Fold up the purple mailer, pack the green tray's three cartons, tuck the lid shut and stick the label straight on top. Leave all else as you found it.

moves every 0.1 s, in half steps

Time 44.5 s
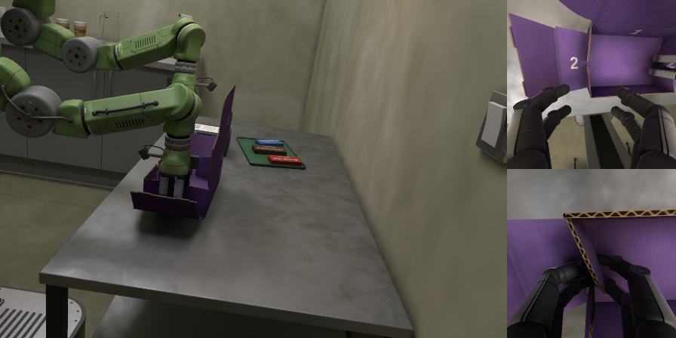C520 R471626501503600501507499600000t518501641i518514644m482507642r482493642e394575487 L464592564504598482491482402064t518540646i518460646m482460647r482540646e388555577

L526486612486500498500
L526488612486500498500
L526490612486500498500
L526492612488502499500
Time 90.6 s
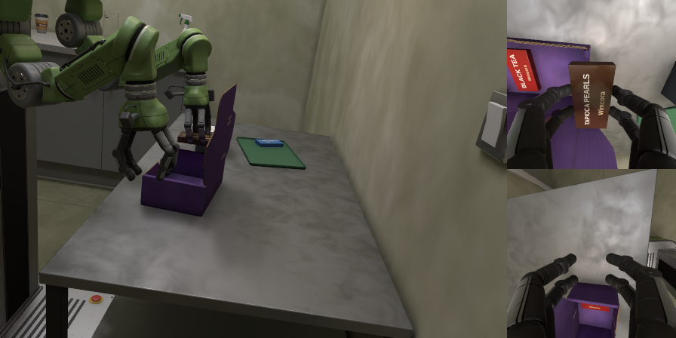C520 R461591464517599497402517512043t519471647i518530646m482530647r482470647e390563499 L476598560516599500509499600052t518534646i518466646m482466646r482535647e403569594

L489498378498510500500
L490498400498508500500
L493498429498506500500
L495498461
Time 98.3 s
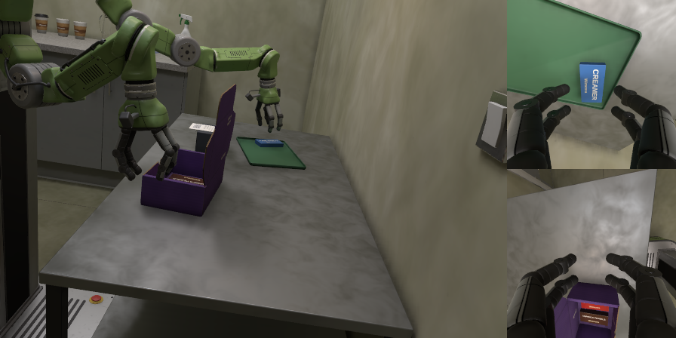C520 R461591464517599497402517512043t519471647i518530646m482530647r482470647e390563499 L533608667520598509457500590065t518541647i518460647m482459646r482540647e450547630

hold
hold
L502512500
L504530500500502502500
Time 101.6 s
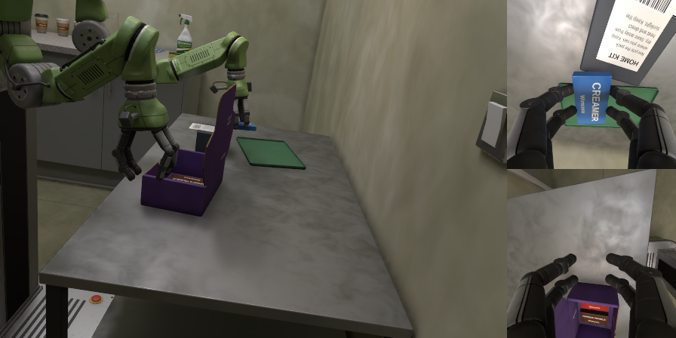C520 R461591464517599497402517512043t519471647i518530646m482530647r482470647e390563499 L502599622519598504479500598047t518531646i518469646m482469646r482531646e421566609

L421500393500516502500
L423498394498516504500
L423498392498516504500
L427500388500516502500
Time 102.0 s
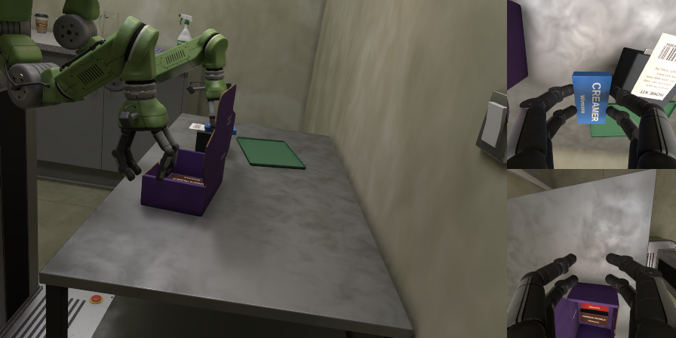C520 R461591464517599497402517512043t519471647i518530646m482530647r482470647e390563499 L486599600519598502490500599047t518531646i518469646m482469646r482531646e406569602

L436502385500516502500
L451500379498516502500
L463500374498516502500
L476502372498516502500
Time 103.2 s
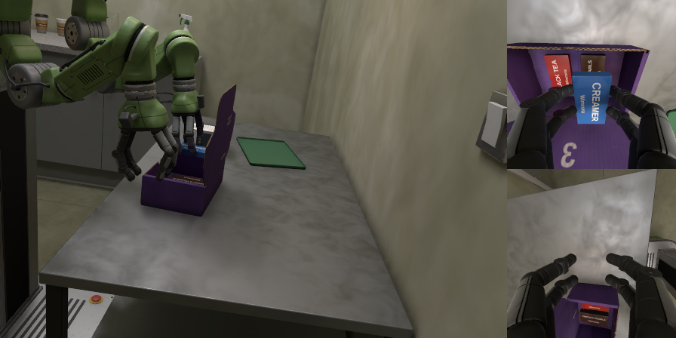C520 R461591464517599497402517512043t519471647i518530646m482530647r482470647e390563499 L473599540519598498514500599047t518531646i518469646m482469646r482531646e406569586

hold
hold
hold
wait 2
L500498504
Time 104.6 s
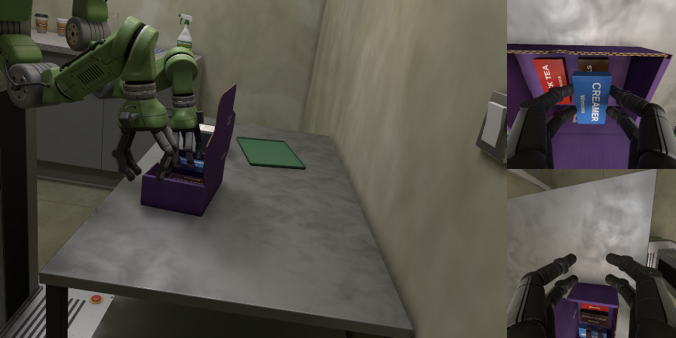C520 R461591464517599497402517512043t519471647i518530646m482530647r482470647e390563499 L473611540518598497514500599047t518531646i518469646m482469646r482531646e405574587

L500564502
L500544502
L500518502
hold
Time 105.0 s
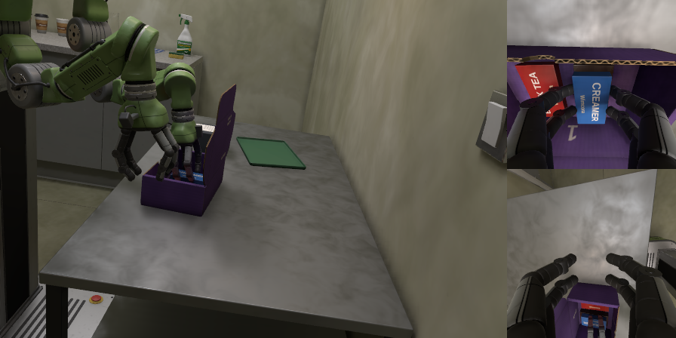C520 R461591464517599497402517512043t519471647i518530646m482530647r482470647e390563499 L474619540519598497514500599047t518531646i518469646m482469646r482531646e403577589

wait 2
Lt500496499i500507499m500506499r500493499
Lt500501500i500501500m500501500r500499500
Li500499500m500499500r500501500
L498500502t500501500i500498500m500498500r500501500
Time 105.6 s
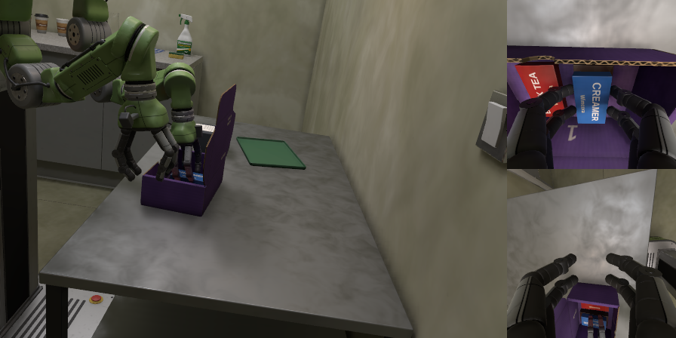C520 R461591464517599497402517512043t519471647i518530646m482530647r482470647e390563499 L474619540519598497514500599050t518533646i518467646m482468646r482533647e403577589

Lt500502500i500498500m500498500r500502500
Lt500503500i500498500m500497500r500503500
Lt500505500i500496500m500495500r500505500
Li500496500
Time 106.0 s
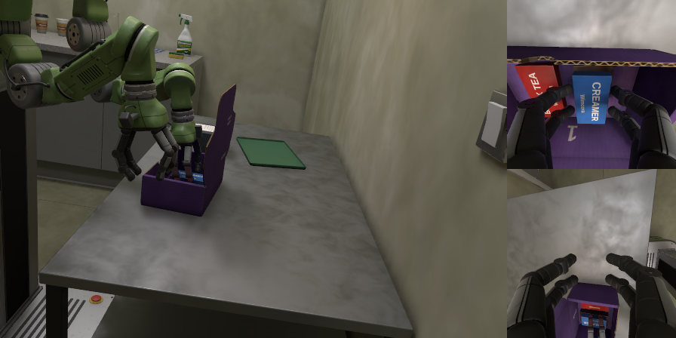C520 R461591464517599497402517512043t519471647i518530646m482530647r482470647e390563499 L473619540519598497514500599055t518536646i518465646m482465646r482536647e403577589

hold
hold
L498484500
L498458500
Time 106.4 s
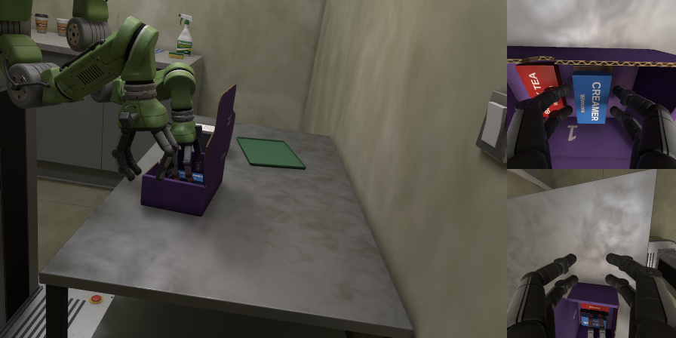C520 R461591464517599497402517512043t519471647i518530646m482530647r482470647e390563499 L473618540519598497514500599060t518538646i518462646m482462646r482538647e403576589

L498424504
L499392508502502500500
L502390532504512502500
L507414573505530505500
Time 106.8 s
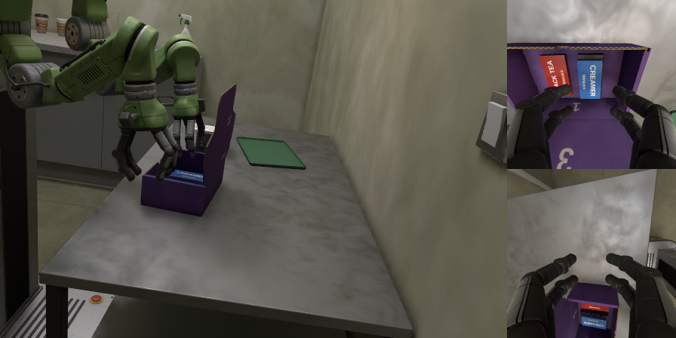C520 R461591464517599497402517512043t519471647i518530646m482530647r482470647e390563499 L474599543519598497518499598060t518538646i518462646m482462646r482538647e406570587

L510448610507544505500
L512468628509550505500
L513478637509552505500
L515480635509554505500
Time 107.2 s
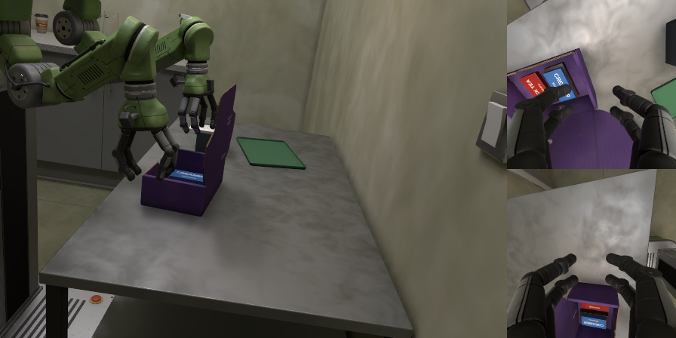C520 R461591464517599497402517512043t519471647i518530646m482530647r482470647e390563499 L476591567514599496550496587060t518538646i518462646m482462646r482538647e403563595

L526480630511556505500
L543480624511556505500
L565480613509556507500
L584480601507556507500
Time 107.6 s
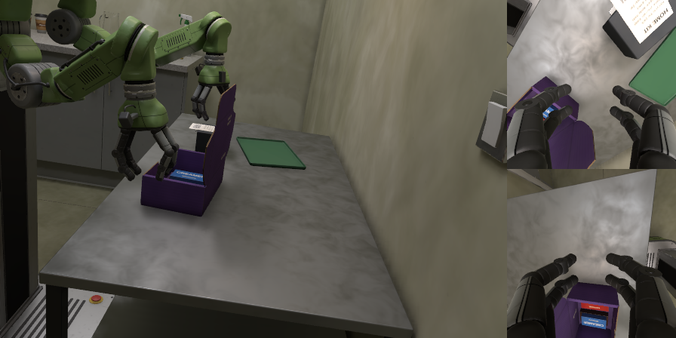C520 R461591464517598497402517512043t519471647i518530646m482530647r482470647e390563499 L485586592508600497580495560060t518538646i518462646m482462646r482538647e409553601

L597478593505556505500
L604478588505556505500
L604478584506554503500
L605478582506554503500
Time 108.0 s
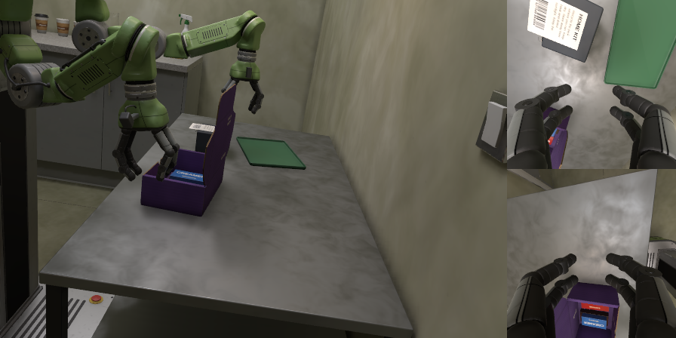C520 R461591464517599497402517512043t519471647i518530646m482530647r482470647e390563499 L506582610502600498597498524060t518538646i518462646m482462646r482538647e431541606

L592480574504548502500
L571482559504538500500
L544488538502524498500
L518492516500512498500
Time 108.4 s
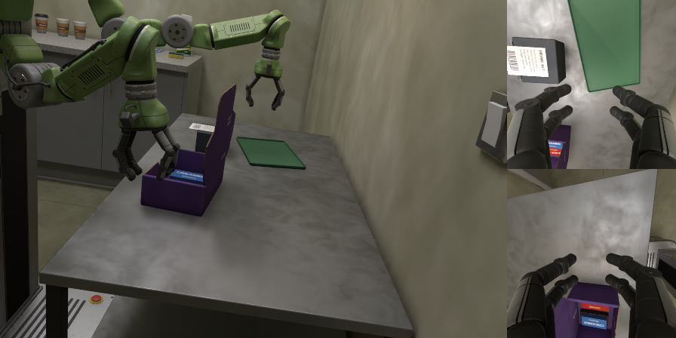C520 R461591464517599497402517512043t519471647i518530646m482530647r482470647e390563499 L522579623499600500600501497060t518538646i518462646m482462646r482538647e447531612

hold
L498500500
hold
hold
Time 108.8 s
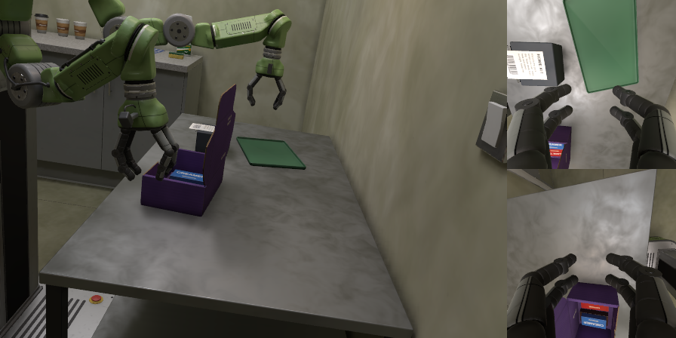C520 R461591464517598497402517512043t519471647i518530646m482530647r482470647e390563499 L523579623500600499600500495060t518538646i518462646m482462646r482538647e448530612

B497498499
B488491494
B475482488
L489490493502500498500 B463474483
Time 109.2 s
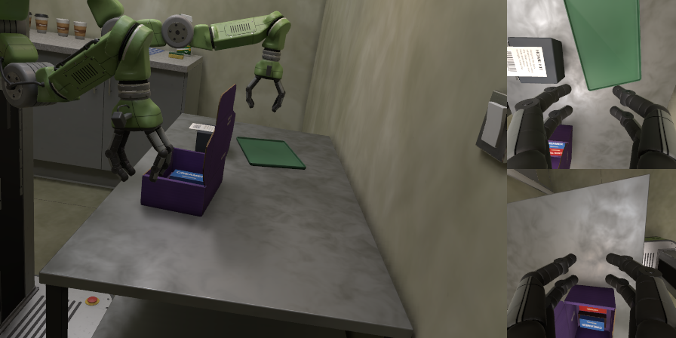C520 R456591460516599496402517513043t519471647i518530646m482530647r482470647e384563496 L521581619499600499600501493060t518538646i518462646m482462646r482538647e443531607

L483486488 B455470480
B453469478
B457471480
B467477484
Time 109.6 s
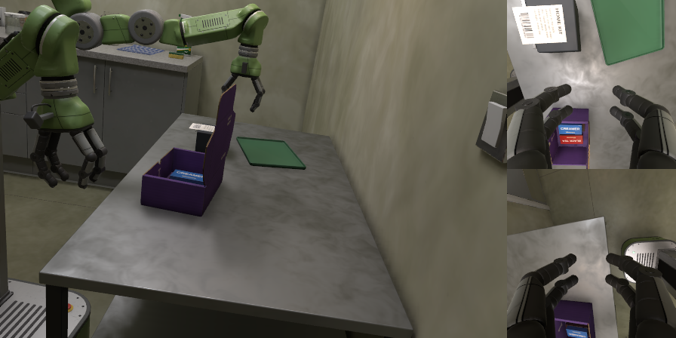C520 R427591441517598496404518520043t519471647i518530646m482530647r482470647e361563483 L501578595501600500599499487060t518538646i518462646m482462646r482538647e427531591

B480486491
hold
hold
hold
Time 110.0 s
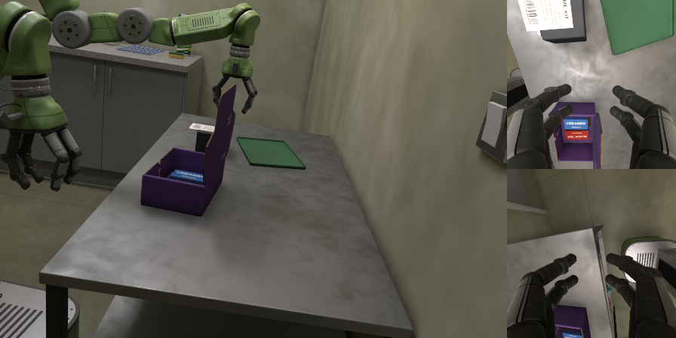C520 R422591438517598495404517521043t519471647i518530646m482530647r482470647e354563480 L498579591500600500599500486060t518538646i518462646m482462646r482538647e423531587

hold
hold
hold
hold
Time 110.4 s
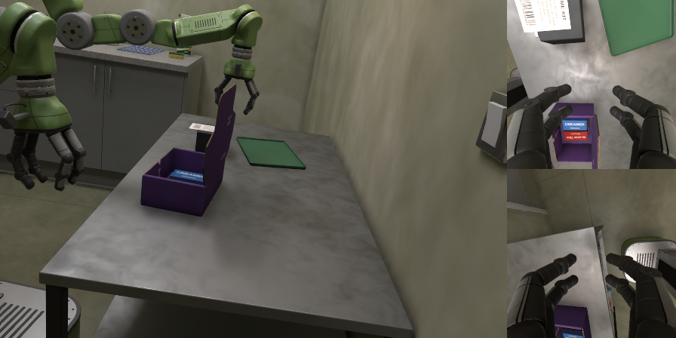C520 R422591438517598495404517521043t519471647i518530646m482530647r482470647e354563480 L498579591500600500599500486060t518538646i518462646m482462646r482538647e422531587

hold
hold
hold
R519494512500500502500t499501500i500499500m500499500r500501500 L500500496500498500500t500499500i500501500m500501500r500499500
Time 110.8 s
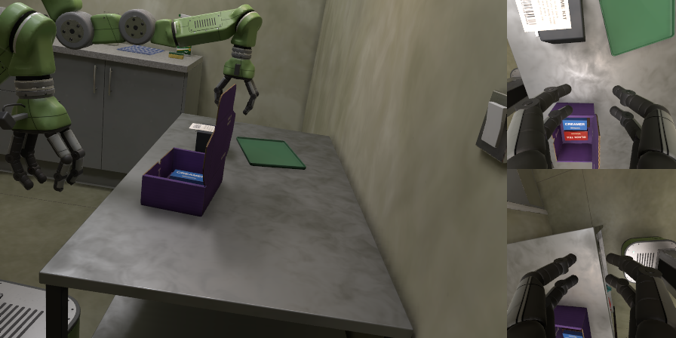C520 R422591438516599495404517521043t519471647i518530646m482530647r482470647e355563480 L499579591500600500599500486060t518538646i518462646m482462646r482538647e422531586

R539490523501498504500t499505500i500495500m500495500r500505500e530480490 L499498488500496502500t500493500i500507500m500506500r500493500e504502499
R564486534501498504500 L500498480t500488500i500512500m500512500r500488500
R580484540501498506500t500504500i500495500m500495500r500505500 L503502476502496502500t500488500i500512500m500512500r500488500
R585486545501498506500t500504499i500495499m500494499r500506499 L503504474t500499500i500503500m500503500r500496500
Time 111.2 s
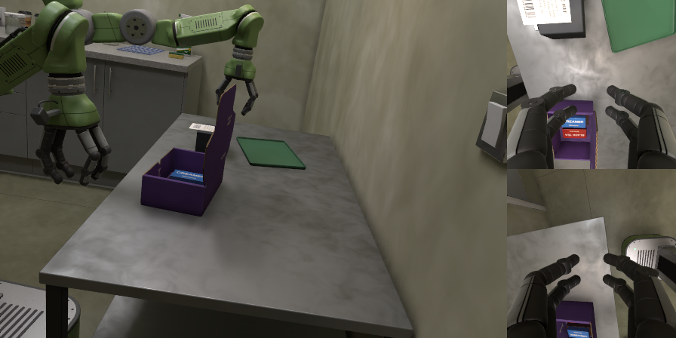C520 R435589444512599496403513520034t518475647i518525646m482525647r482475647e364559477 L499580587499600500599501488041t518528646i518471647m482471646r482529647e424531585

R585482545501498506500t500501500i500499500m500499500r500501500 L501502474500498502500t500495499i500509498m500508498r500491498
R583482545501498506500 L497500475t500497500i500503500m500503500r500497500
R583480547501498506500 L493500475i500505499m500505500r500494499
R583482547503498506500 L493500475t500500501i500500501m500499501r500500501
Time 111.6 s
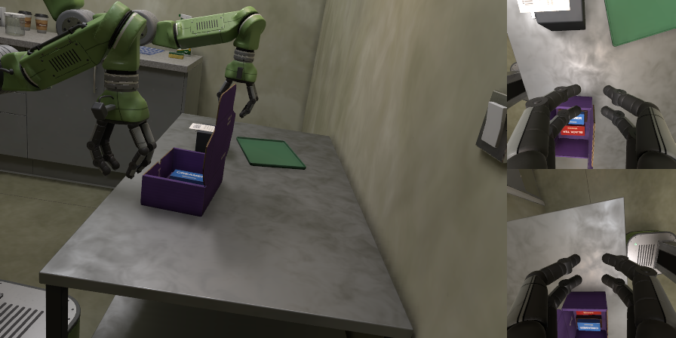C520 R453586454506600497402507519031t518476647i518524646m482524647r482476647e380553475 L500580582498600500599502489031t518524646i518477646m482476646r482523646e424531582

R583482545503498506500 L493502475t500499500i500502500m500502500r500497500
R583482543501498504500 L495502475t500500501i500499501m500499501r500502501
R585482545501498504500 L495502473t500499500
R585482547501498506500 L493500473r500502500
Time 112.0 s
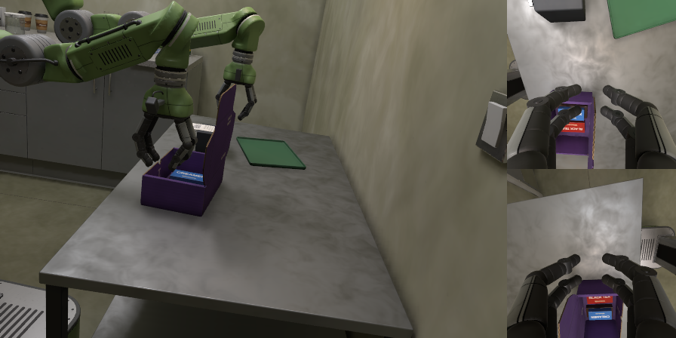C520 R471583463500600499402501517032t518476647i518524646m482524647r482476647e398545476 L499581576498600500599502489031t518524647i518477647m482476647r482523647e424532580

R580484550501498504500 L493500475
R561490564502498502500 L495500475
R540498580 L493500475
R523504590 L493500475
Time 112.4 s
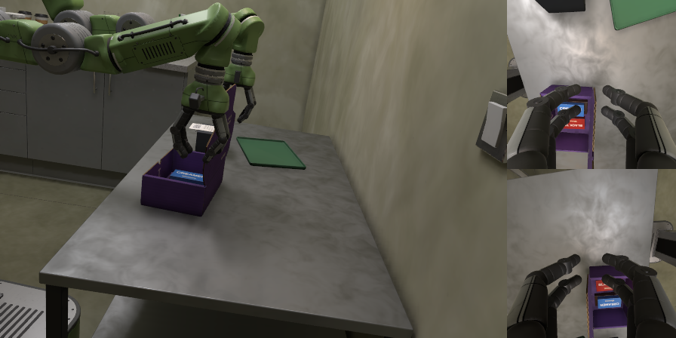C520 R485581477496600499401497516032t518476647i518524646m482524647r482476647e412538482 L498581571498600500599502489031t518523646i518476647m482476647r482524646e423532577

R515506589 L493500477
R506504561 L494500483
R501502526
R497500506
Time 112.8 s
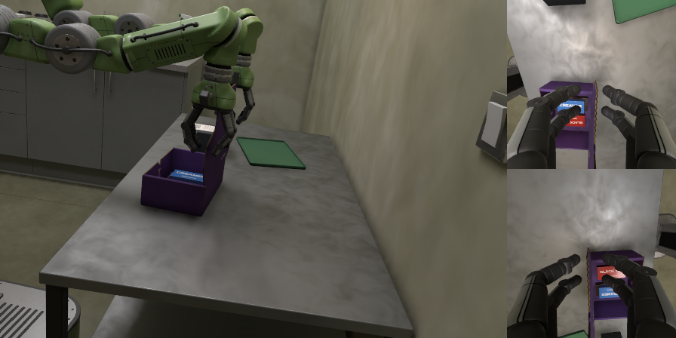C520 R487582490497600499401497516032t518476647i518524646m482524647r482476647e414538488 L498582567498600500599502489031t518523646i518476647m482476647r482524646e423533576

L498498498
hold
hold
hold
hold
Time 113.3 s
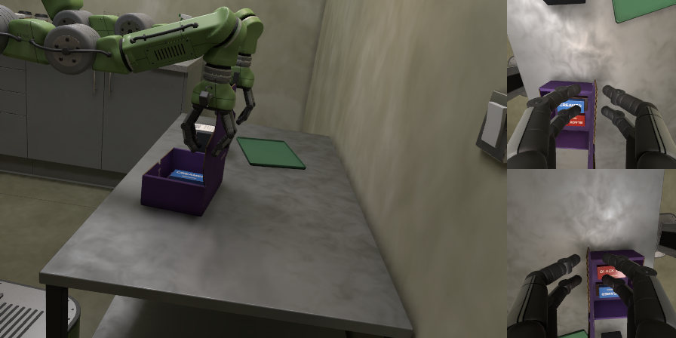C520 R487582490497600499401498516032t518476647i518524646m482524647r482476647e414539488 L498582567498600500599502489031t518523646i518476647m482476647r482524646e423533576

L496498500
R496498498 L494498497
hold
hold
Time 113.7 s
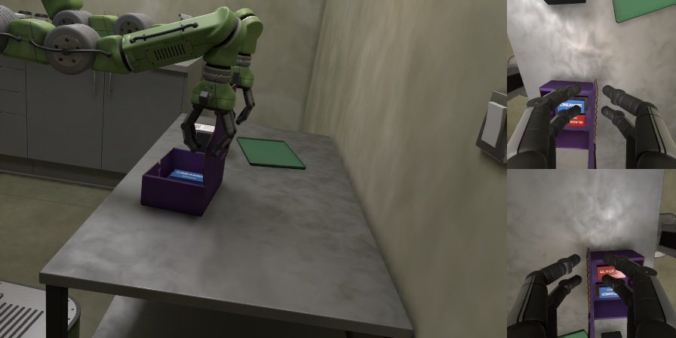C520 R487582490498600499401498516032t518476647i518524646m482524647r482476647e414539488 L498582567498600500599502489031t518523646i518476647m482476647r482524646e423533576

hold
Rt500505500i500496500m500495500r500505500 Lt500495500i500505500m500506500r500495500
hold
Rt500505500i500496500m500495500r500505500 Lt500495500i500505500m500506500
Rt500505500i500496500m500495500r500505500 Lt500495500i500505500m500506500r500495500
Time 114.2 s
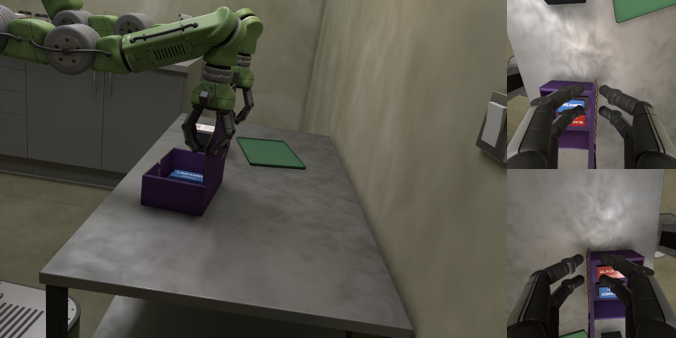C520 R487582490497600499401498516023t518482647i518520646m482519647r482481647e414539488 L498582567498600500599502489021t518518646i518481647m482481647r482519646e423533576

Rt500505500i500496500m500495500r500505500 Lt500495500i500505500m500506500r500495500
Rt500505500i500496500m500495500r500505500 Lt500495500i500505500m500506500r500495500
Rt500505500i500496500m500495500r500505500 Lt500495500i500505500m500506500r500495500
Rt500505500i500496500m500495500r500505500 Lt500495500i500505500m500506500r500495500
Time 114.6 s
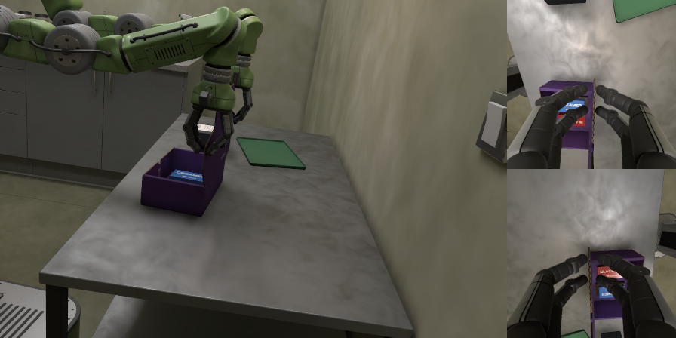C520 R487582490497600499401498516012t518488647i518516646m482513647r482486647e414539488 L498582567498600500599502489010t518512647i518487647m482488647r482514647e423533576

Rt500505500i500496500m500495500r500505500 Lt500495500i500505500m500506500r500495500
Rt500505500i500496500m500495500r500505500 Lt500495500i500506500m500506500r500495500
Rt500505500i500496500m500494500r500505500 Lt500495500i500506500m500505500r500495500
Rt500502500i500496500m500494500r500506500 Lt501500500i500506500m500502499r500495500
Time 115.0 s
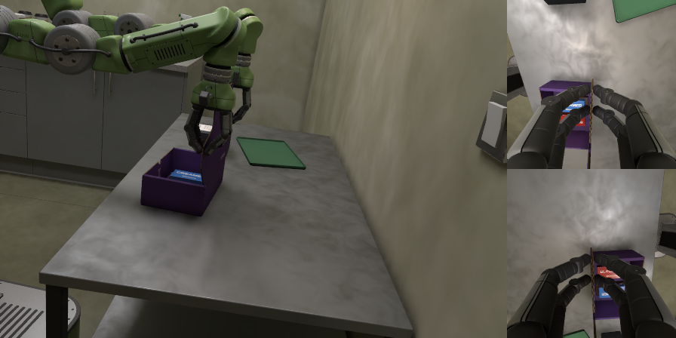C520 R487582490498600499401498516002t518493647i518511646m482509647r482492647e414539488 L498582567498600500599502489000t518508647i518492647m482492648r482509647e423533576

Rt500500499i500495500m500499499 Lt500498499i500502499m500504498r500499499
Rt500499499i500495500r500501499 Lt500494497i500507496m500509496r500494497
Rt500503499i500498499m500495498r500504498 Lt500490495i500511494m500513494r500489494
Rt500507498i500495497m500489496r500509496 Lt500489495i500513494m500516493r500486494
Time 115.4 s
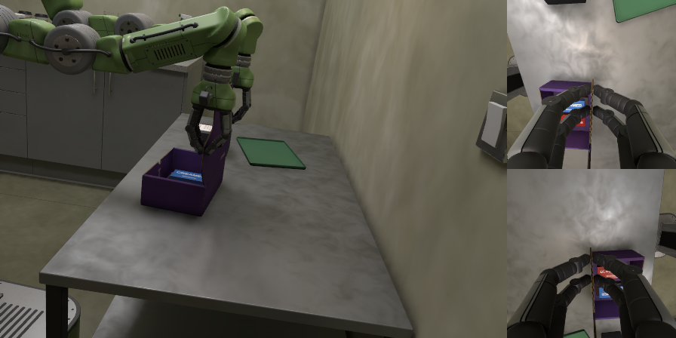C520 R487582490497600499401498516000t518492647i518509647m482509647r482493647e414539488 L498582567498600500599502489000t518508647i518493646m482494647r482508646e423533576

Rt500511496i500491495m500485494r500514494 Li500513494m500515493
Rt500511495i500488494m500484493r500515493
R494496499500508500500m500484493r500515493 L494496501500494500500
R488492501500520500500t500509496 L490496501500482500500
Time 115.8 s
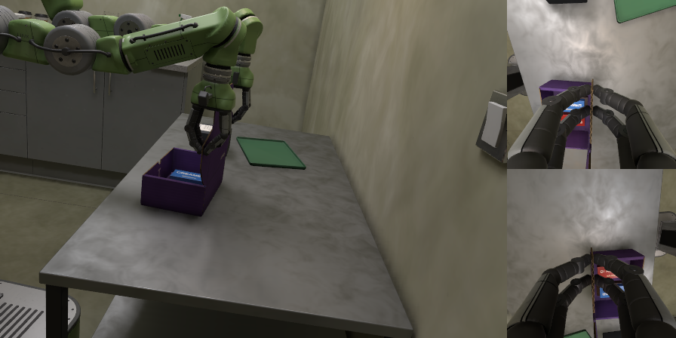C520 R487582490497600500402497520000t518494646i518509646m482508647r482494647e413539488 L497582567498600500600502492000t518508646i518493646m482494647r482508646e423533576

R479492503498540500500 L482496500502462500500
R471494508498564500500 L474496499502438498500
R468496514498584500500 L467496494502418498500
R469496520498592500500 L463496487502408500500
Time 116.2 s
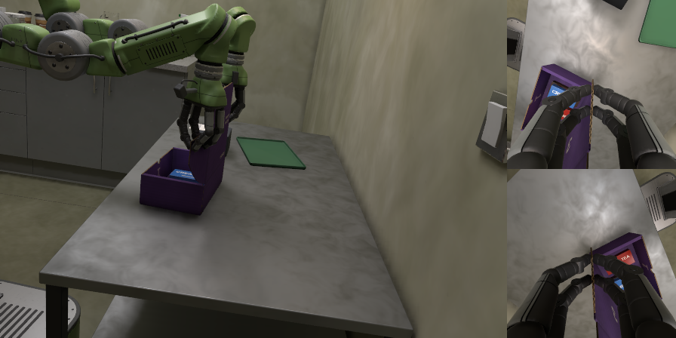C520 R482581492498600499423499564000t518494647i518508646m482508647r482495647e410542488 L492581566499600500592501539000t518508647i518494646m482493647r482507646e419537576

R472498527498594500500 L464498481502404500500e481516492
R474498531498596498500 L467500476500404498500e477510491
R476500533499594494500 L469502472499406494500e471512492
R477500535499590490500 L469502472497410492500e467526492
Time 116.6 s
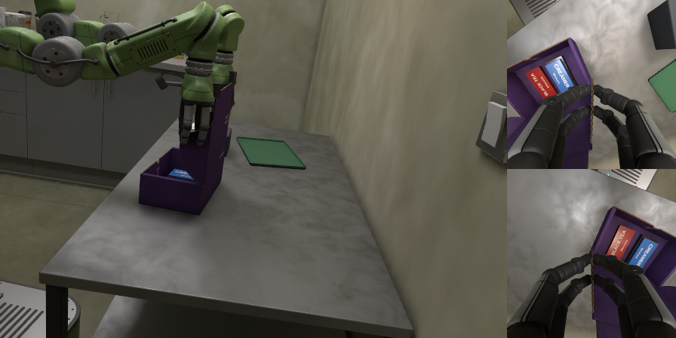C520 R477582498501600499480501598000t518494647i518508646m482508647r482494647e405547491 L486582561502600500547499588000t518508647i518494646m482494647r482508646e413541574

R474506533500580482500e489514509 L465506475494420485500e456550495
R468510528501564472500e426522509 L462510481491436475500e439572501
R463516522502544464500 L459516489490456469500
R460520515501526462500 L456522497490474465500
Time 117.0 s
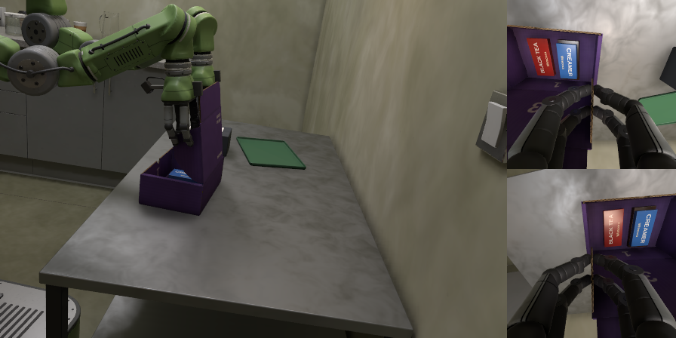C520 R471584504521598496521499598000t518494647i518508646m482508647r482494647e392554493 L479584558521598497507501600000t518508647i518494646m482494647r482508646e400554574

R461524509497512461500 L460526501491488463500
R463528505495504461500 L465530504493496461500
R465530504495500461500 L467534504495500461500
R467532504495500459500 L469534504495500459500
